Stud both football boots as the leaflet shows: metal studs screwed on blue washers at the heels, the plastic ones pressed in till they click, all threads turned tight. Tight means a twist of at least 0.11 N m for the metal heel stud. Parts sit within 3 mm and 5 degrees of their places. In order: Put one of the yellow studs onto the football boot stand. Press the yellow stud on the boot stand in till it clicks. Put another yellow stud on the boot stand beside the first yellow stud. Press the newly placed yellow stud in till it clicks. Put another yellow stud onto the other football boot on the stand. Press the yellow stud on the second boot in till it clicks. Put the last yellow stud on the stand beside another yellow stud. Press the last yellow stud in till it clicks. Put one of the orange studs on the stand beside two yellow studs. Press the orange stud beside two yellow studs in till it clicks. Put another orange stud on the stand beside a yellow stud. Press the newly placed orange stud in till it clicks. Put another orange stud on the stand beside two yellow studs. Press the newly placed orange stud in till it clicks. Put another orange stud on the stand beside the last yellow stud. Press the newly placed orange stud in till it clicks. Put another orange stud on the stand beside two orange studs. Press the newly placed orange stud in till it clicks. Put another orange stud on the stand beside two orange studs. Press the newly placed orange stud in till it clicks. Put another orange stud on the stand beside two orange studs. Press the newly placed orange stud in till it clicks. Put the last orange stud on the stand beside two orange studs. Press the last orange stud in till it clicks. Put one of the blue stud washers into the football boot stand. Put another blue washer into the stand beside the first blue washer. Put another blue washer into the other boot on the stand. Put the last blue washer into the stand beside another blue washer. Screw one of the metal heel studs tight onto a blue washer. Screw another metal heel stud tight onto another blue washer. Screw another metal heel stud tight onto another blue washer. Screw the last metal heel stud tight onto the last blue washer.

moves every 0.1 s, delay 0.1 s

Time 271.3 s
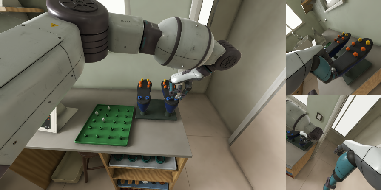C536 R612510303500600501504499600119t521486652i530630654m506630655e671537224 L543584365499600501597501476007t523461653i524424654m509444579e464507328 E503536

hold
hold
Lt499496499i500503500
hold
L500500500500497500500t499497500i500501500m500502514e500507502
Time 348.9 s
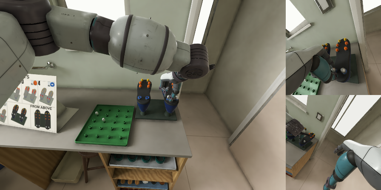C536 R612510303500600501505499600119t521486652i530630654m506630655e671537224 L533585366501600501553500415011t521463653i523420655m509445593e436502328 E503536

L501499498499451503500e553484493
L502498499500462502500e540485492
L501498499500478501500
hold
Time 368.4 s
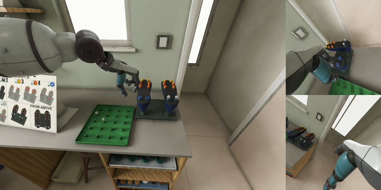C536 R612510303500600501504499600119t521486652i530630654m506630655e671537223 L482574362504600504420505440017t521468653i523417655m509446593e359517293 E503536

L451523497499507502500
L456533497498506502500
L460540498498506501500
L462542498499505501500e484520479
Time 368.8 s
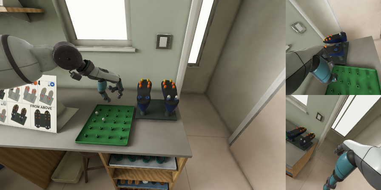C536 R612510303500600501504499600119t521486652i530630654m506630655e671537224 L464582361503600503416504446017t521468653i523417655m509446593e348525281 E503536

L464542498499505501500e487516481
L467540497499504501500e489514483
L474536498499503501500
L482530499500502501500
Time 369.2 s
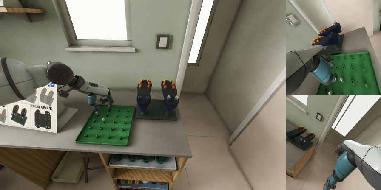C536 R612510303500600501504499600119t521486652i530630654m506630655e671537223 L447601360502600501412502453017t521468653i523417655m509446593e342533272 E503536

L491524500
L496519500500501500500
L499513500
L500509499
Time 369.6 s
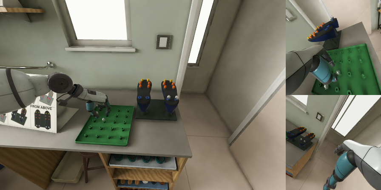C536 R612510303500600501504499600119t521486652i530630654m506630655e671537223 L444611360502600501411502455017t521468653i523417655m509446593e340537270 E503536

hold
L500501500
hold
hold
hold
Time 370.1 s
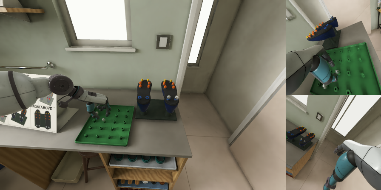C536 R612510303500600501504499600119t521486652i530630654m506630655e671537223 L444612360502600501411502455017t521468653i523417655m509446593e340538270 E503536

L501507500500501500500t500498500i500502500
L501513500500503500500
L501515500500503500500e502502504
L500512501500503500500e502500504
L500509500
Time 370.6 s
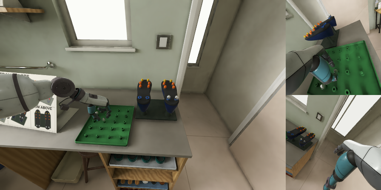C536 R612510303500600501504499600119t521486652i530630654m506630655e671537223 L444616359502600501410502457014t521466653i523418655m509446593e341539272 E503536

L500507499
hold
hold
hold
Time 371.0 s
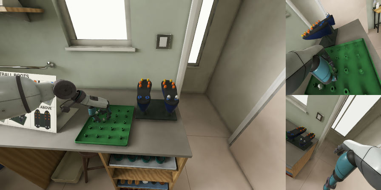C536 R612510303500600501504499600119t521486652i530630654m506630655e671537224 L444619359502600501409502459014t521466653i523418655m509446593e341539272 E503536

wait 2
Lt500497500i500505500
Lt500495500i501507500
Lt500495500i501507500
Lt500495500i501507500
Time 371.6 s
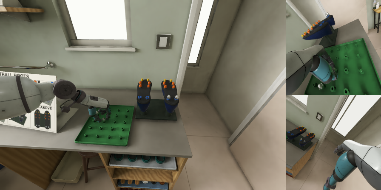C536 R612510303500600501504499600119t521486652i530630654m506630655e671537224 L444619359502600501409502459008t521462653i524424655m509446593e341539272 E503536

Lt500495500i501507500
Lt500497499i500505498
Lt501490497i502511496m500500497
Lt502483494i503517493m500501496
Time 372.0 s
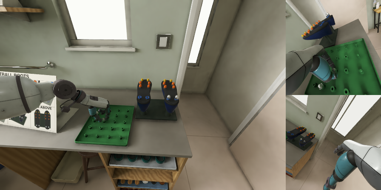C536 R612510303500600501504499600119t521486652i530630654m506630655e671537224 L444619359502600501409502459004t521461654i524427656m509446593e341539272 E503536

Lt502481494i503518493m500500496
Lt502481494i503519493m500500496
Lt503481494m500500496
Lm500500496
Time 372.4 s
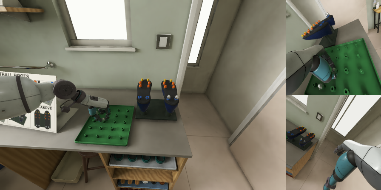C536 R612510303500600501504499600119t521486652i530630654m506630655e671537224 L444619359502600501409502459002t520459653i524428655m509446587e341539272 E503536

Lm500500496
hold
L500498500m500500496
L500495500
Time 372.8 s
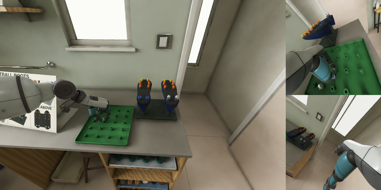C536 R612510303500600501504499600119t521486652i530630654m506630655e671537224 L444619359502600501409502459002t520459653i524428655m509446583e341539272 E503536

L500490500
L501485500m500499498
L504478501500497500500
L509470501500489500500
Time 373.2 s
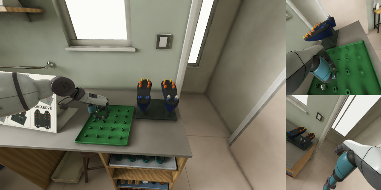C536 R612510303500600501504499600119t521486652i530630654m506630655e671537224 L444614359502600501409502459003t520459653i524428655m509445579e341538272 E503536

L514464502500481500500e500483499
L520463502500476500500e503481504
L523465503500473500500e505485509
L523469502500471500500e507493513
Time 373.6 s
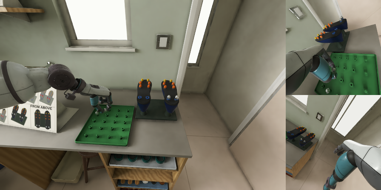C536 R612510303500600501504499600119t521486652i530630654m506630655e671537224 L451600360502600501424502435003t520459653i524428655m509445579e341533272 E503536

L522470503501470500500e512493518
L523471503501468500500
L523471503501467501500
L524471503500466501500t505481494
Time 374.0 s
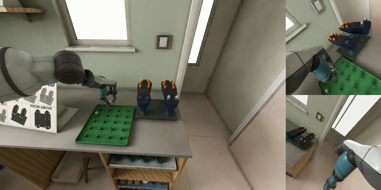C536 R612510303500600501504499600119t521486652i530630654m506630655e671537224 L460587361502600502459502409003t520459653i524428655m509445579e346529279 E503536

L525472503500466501500e534475539
L527476503500466501500e542474543
L529480503500466501500e550473545
L533486504500466501500e558471546
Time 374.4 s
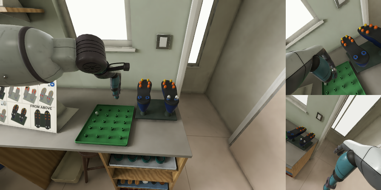C536 R612510303500600501505499600119t521486652i530630654m506630655e671537224 L470577363501600502507502400003t522459653i524428655m509445579e359520294 E503536

L537491504500466502500e566472546
L540497504499466502500e570478544
L542501504499466502500e574478539
L545503505499467502500e581467531
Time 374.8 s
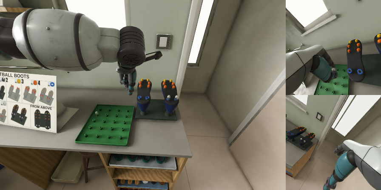C536 R612510303500600501505499600119t521486652i530630654m506630655e671537224 L485573365501600502553501415003t522459653i524428655m509445579e383510312 E503536

L546504504499469502500e584458521
L540506504500475501500e574464512
L531509503500482501500e556476506
L518512502500489500500e534492505
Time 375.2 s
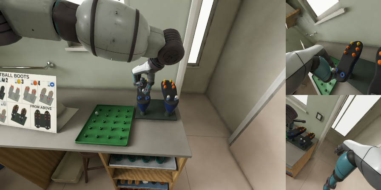C536 R612510303500600501505499600119t521486652i530630654m506630655e670537224 L501576367499600501582502443003t522459653i524428655m509445579e415496321 E503536

L508513502500495500500e517503505
L501512501e505505503
L500510500
hold
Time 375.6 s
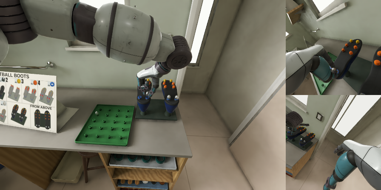C536 R612510303500600501504499600119t521486652i530630654m506630655e671537224 L505580367498600501586502449003t522459653i524428655m509445579e425495323 E503536

L500502499
hold
hold
hold
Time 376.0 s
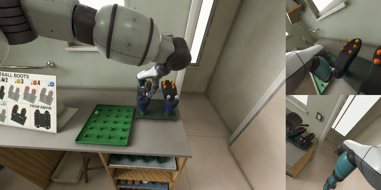C536 R612510303500600501504499600119t521486652i530630654m506630655e671537224 L505581367498600501586502449003t522459653i524428655m509445579e424495323 E503536

L500501500
L500503499
L500504499
L500504500
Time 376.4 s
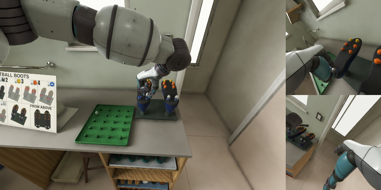C536 R612510303500600501504499600119t521486652i530630654m506630655e671537224 L505582367499600501586502449003t522459653i524428655m509445579e424496323 E503536

L500504500
L500504500
L500503500
hold
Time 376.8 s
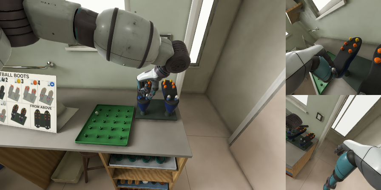C536 R612510303500600501504499600119t521486652i530630654m506630655e671537224 L505584367499600501586502449003t522459653i524428655m509445579e425497324 E503536

hold
L500501500500514500500t503480493i504521492
L499500501500530500500t503479493e474494492
L499500501500545500500
L499500502500554499500e446499483
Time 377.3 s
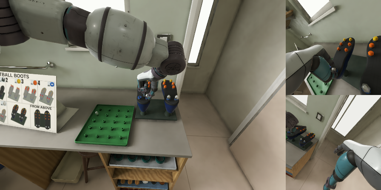C536 R612510303500600501504499600119t521486652i530630654m506630655e671537224 L505584367498600501569502427003t521459653i525428655m509445579e420496323 E503536

L500500502500559499500
L500500502500560499500e436513478
L500501502500555499500
L500500502500550498500e453516481
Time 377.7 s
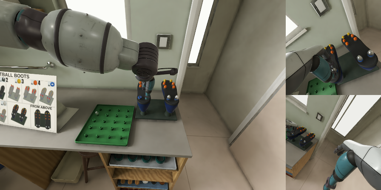C536 R612510303500600501504499600119t521486652i530630654m506630655e671537224 L505584368498600501493501400003t521459653i525428655m509445579e398497315 E503536

L501501501500545498500e466507483
L501501501500538498500
L501500501499533498500e483508492
L501501501499531499500
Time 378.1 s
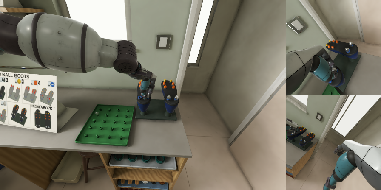C536 R612510303500600501504499600119t521486652i530630654m506630655e671537224 L506584368500600502438502421002t521459653i525428655m509445579e384501309 E503536

L501501501499531499500
L501501500499530499500e489536505
L501501500499530499500t505479493e491550509
L501501500499530499500
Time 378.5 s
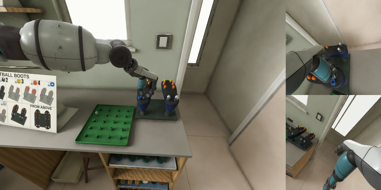C536 R612510303500600501504499600119t521486652i530630654m506630655e671537224 L506583368501600502411502455002t521459653i525428655m509445579e380509309 E503536

L501501500499532499500
L502501499499536500500
L502501499499538500500e521525517
L501502499499542501500
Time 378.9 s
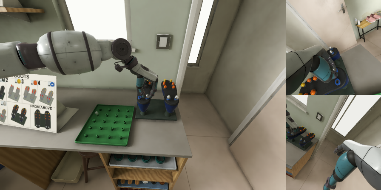C536 R612510303500600501504499600119t521486652i530630654m506630655e671537224 L506584368502600501400502501003t522459653i525428655m509445579e381526314 E503536

L501501498499548501500e540519524
L502502498499553501500
L502502497499557501500e556508525
L501501497499556502500e560496523
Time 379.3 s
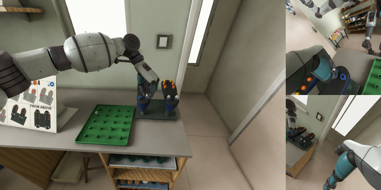C536 R612510303500600501504499600119t521486652i530630654m506630655e671537224 L507583368503600500424502565002t522459653i525428655m509445579e395534322 E503536

L501501497499549502500e552492517
L501501497500536503500
L500501498500520503500
hold
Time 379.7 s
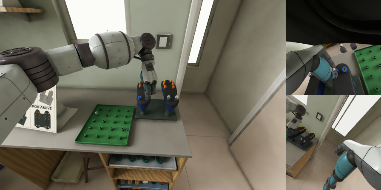C536 R612510303500600501504499600119t521486652i530630654m506630655e671537224 L507583367502600499476502597003t522460653i526429655m509445579e414533330 E503536

hold
hold
Lt503486496i501513496
L499501500t501497499i500503499
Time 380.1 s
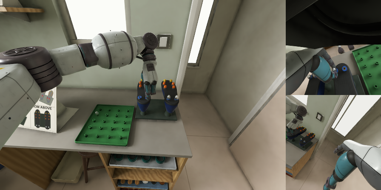C536 R612510303500600501504499600119t521486652i530630654m506630655e671537224 L507584367501600498479502598003t522460653i525429655m509445579e417533330 E503536

Lt500501500i500499500
L499501500500497500500
L499501500500486500500i500499500e486497496
L499501501500472500500t501500500
L499500501500457500500t501503500i500497500e457498486
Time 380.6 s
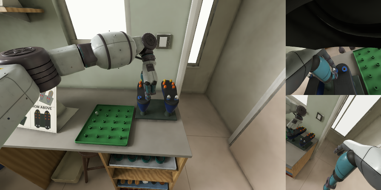C536 R612510303500600501504499600119t521486652i530630654m506630655e671537224 L507584367501600498475502597006t522462653i525427655m509445579e415533330 E503536

L498500501500447500500t501504500i500496500
L498498502501444499500i500496499e443491476
L499499502501445498500t500501500i500498500m500500501
L499498501501449498500t499499500i499498500m500501507e455481475
